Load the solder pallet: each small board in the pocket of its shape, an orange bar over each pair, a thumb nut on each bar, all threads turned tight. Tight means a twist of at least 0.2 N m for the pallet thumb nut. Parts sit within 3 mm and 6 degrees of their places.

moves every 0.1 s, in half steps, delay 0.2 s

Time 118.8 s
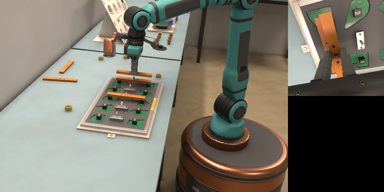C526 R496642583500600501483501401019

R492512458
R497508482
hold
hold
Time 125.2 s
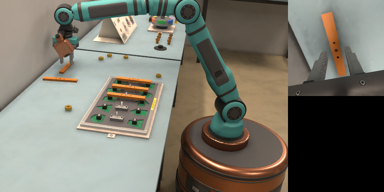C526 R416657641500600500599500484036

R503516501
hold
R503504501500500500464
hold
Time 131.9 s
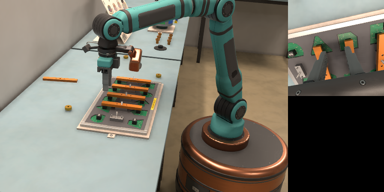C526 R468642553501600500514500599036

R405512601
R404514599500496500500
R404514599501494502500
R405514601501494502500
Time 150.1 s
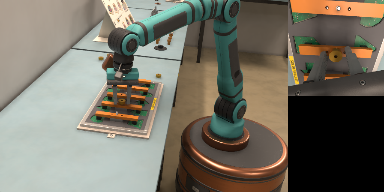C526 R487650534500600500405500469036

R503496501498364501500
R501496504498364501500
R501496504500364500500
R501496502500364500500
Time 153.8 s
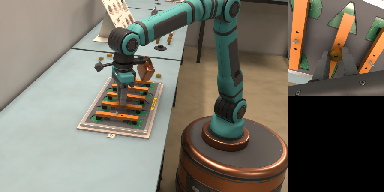C526 R487649534500600500480500598024

R501498502500644500500
R501498502500644500500
R501498502500644500500
R501498502500644500500
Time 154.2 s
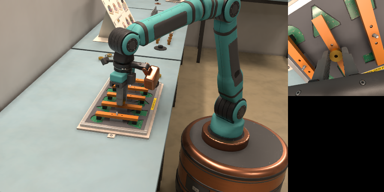C526 R487649534500600500558500582024

R501498502500644500500
R501498502500644500500
R501498502500642500500
R501498502500642500500
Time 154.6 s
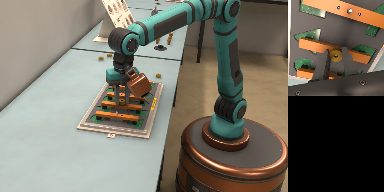C526 R487649534500600500599500513024

R501498502500644500500
R501498502500644500500
R501498502501644502500
R501496502501644502500
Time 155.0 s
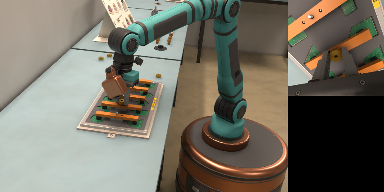C526 R487649534500600500577500436024

R501498502501644502500
R501498502501644502500
R501498502501644502500
R501498502501644502500
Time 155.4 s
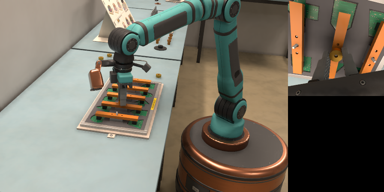C526 R487650534500600500494500400024

R501498502502644499500
R501496502502644499500
R501498502502644499500
R501498502502644499500
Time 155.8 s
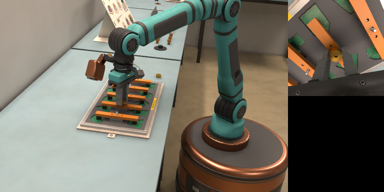C526 R487650534500600499423500437024

R501498502502644499500
R501498502502644499500
R501496502502644499500
R501496502502622499500
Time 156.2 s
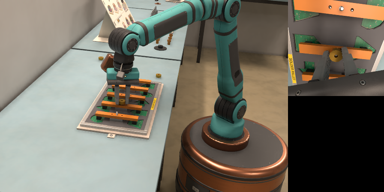C526 R487650534500600500400500504024

R503496501500586500500
R503496501500548500512
hold
hold
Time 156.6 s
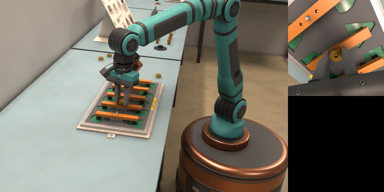C526 R487650534500600500418500557034

hold
R501498502500476500500
R501498504500436500500
R501498504500396500500
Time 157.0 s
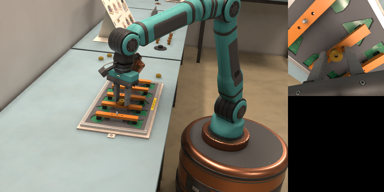C526 R487650534500600500419500558036

R503496503500374500500
R503496501500366500500
R503496501500364500500
R503496501500364500500
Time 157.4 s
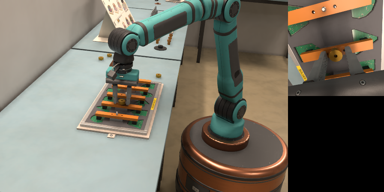C526 R487650534500600500401500488036

R503496501498364501500
R503496501498364501500
R501496502498364501500
R501496502500366500500
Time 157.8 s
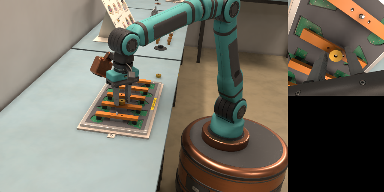C526 R487650534500600500438500421036

R501496502500366500500
R503496501500364500500
R503496503498364501500
R503496503498364501500
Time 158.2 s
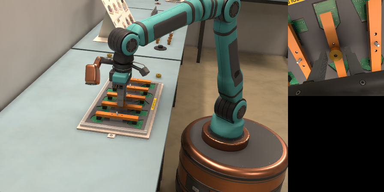C526 R487649534500600501501501400036

R501498504498364501500
R501498502500364500500
R501498502500364500500
R503496501500366500500
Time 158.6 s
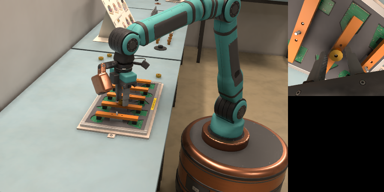C526 R487650534500600500578500437036

R503496501499366498500
R503496501499364498500
R501498502500364500500
R501498502500364500500
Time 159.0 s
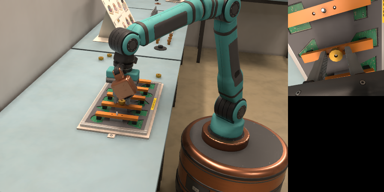C526 R487649534500600500599500510036

R503496501500364500500
R503496501500364500500
R503496501500364500500
R501496502500366500500
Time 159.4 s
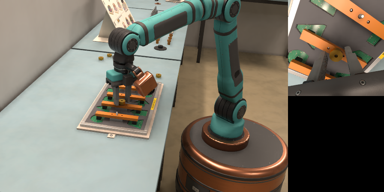C526 R487649534500600500571500571036

R501496502500366500500
R501498502500364500500
R503498501500364500500
R503498501500388500500
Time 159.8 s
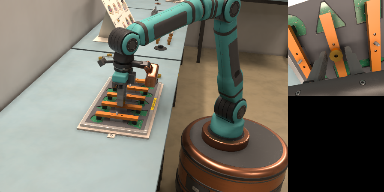C526 R487649534500600500501500600036

R503496501502430499500
hold
hold
R503496501500498500500
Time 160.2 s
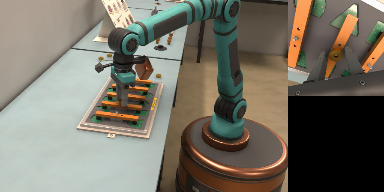C526 R487649534500600500453500588036

hold
hold
R501498504500500500464
hold
hold
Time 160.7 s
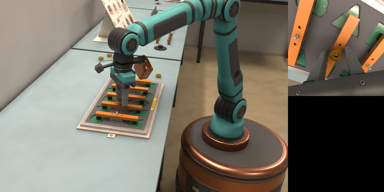C526 R487649534501600500452500588025

hold
R503498501501508502500
R503498501501546502500
R503498501501590502500
R501498504500624500500
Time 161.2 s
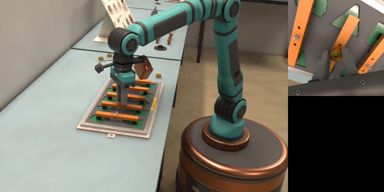C526 R487649534500600500463500593024

R501498504500638500500
R501498504500642500500
R501498504500644500500
R503498503500644500500
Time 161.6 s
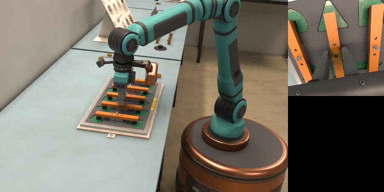C526 R487649534500600500530500595024

R503498503500644500500
R503498503500644500500
R503498503500644500500
R503498503500644500500
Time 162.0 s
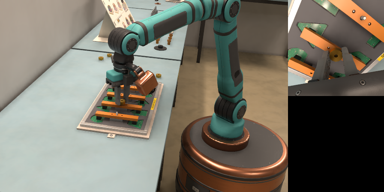C526 R487649534500600500590500543024

R503498503500644500500
R503498503500644500500
R503498503502644499500
R503498501502644499500
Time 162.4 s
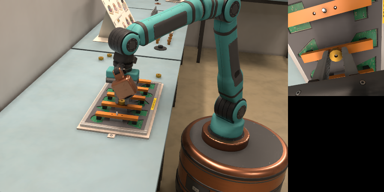C526 R487649534500600499588500453024

R503498501502644499500
R503498501500644500500
R503498501501644502500
R503498501501644502500
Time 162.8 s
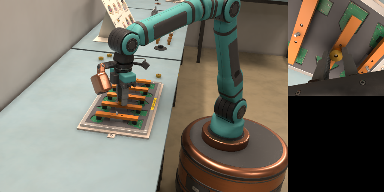C526 R487650534500600500525500403024

R503498501501642502500
R503498501500642500500
R501498502502644499500
R501498502502644499500
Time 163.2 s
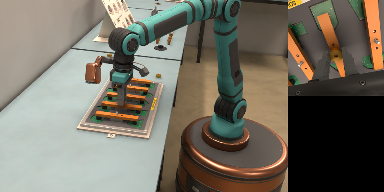C526 R487650534500600500446500416024

R501498502502644499500
R501498502500644500500
R501498502500644500500
R501498502500644500500
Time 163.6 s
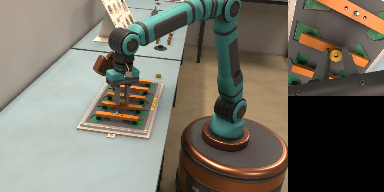C526 R487650534500600500401500483024

R501498502500638500500
R503498501500606500500
R503498501500568500511
hold
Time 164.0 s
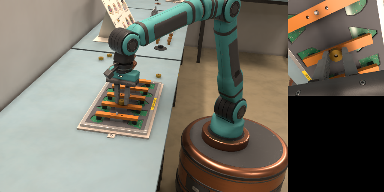C526 R487650534500600500412500548024

R503498501500512500500
hold
R501496504500494500500
R501496504500454500500
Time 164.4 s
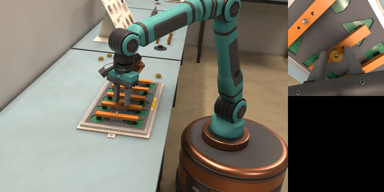C526 R487650534500600500420500560035

R501496504500410500500
R503496501500376500500
R503496501500362500500
R503496501500358500500
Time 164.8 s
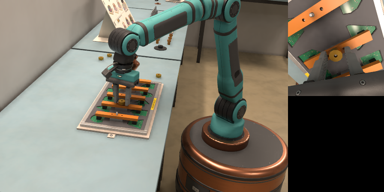C526 R487650534500600500403500524035

R503496501500358500500
R503496501500358500500
R503498501500358500500
R503498503500356500500
